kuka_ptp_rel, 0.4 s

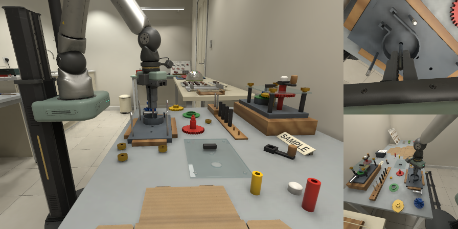R joints 42 23 14 122 -9 36 -67, 403 -212 882, 0 0 -100, 71 -71 0, 7. Torso joints 491. Base. Camera 441 -856 1029, 5 96 -28, 100 -5 -1

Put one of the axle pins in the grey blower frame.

PTP_REL {A1 -0.33, A2 1.10, A3 -0.38, A4 0.29, A5 -0.46, A6 -1.38, A7 0.38}
GRIP(0.0)
